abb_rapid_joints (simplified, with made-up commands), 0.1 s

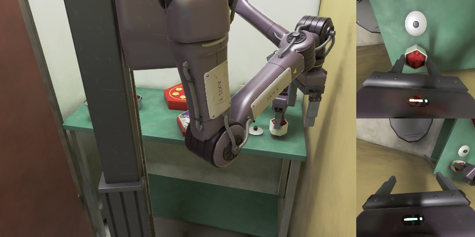R joints 5 -5 -38 109 -4 -115 41, 376 24 248, 0 0 -100, 0 100 0, 110. L joints 55 49 -93 85 -58 -20 90, 426 266 65, 0 0 -100, 51 86 0, 55. Torso joints 917. Base. Camera 37 -652 642, 2 87 -50, 100 -5 -5
T_ROB_R: MoveAbsJ [4.5,-5.5,-37.7,108.5,-3.7,-115.4,41.4], v10, fine, tool0;
T_ROB_R: g_MoveTo 110.0;
T_ROB_L: MoveAbsJ [55.4,48.8,-93.0,85.1,-58.0,-19.7,90.4], v10, fine, tool0;
T_ROB_L: g_MoveTo 55.1;
Set_torso [916.8];
Set_base [0.0,0.0,0.0];

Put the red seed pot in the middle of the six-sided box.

T_ROB_R: MoveAbsJ [4.5,-5.4,-37.8,108.6,-3.7,-115.4,41.5], v10, fine, tool0;
T_ROB_L: MoveAbsJ [54.8,55.9,-91.9,94.5,-59.2,-21.4,93.6], v400, fine, tool0;
T_ROB_L: g_MoveTo 51.1;
Set_base [-0.1,0.1,0.0];
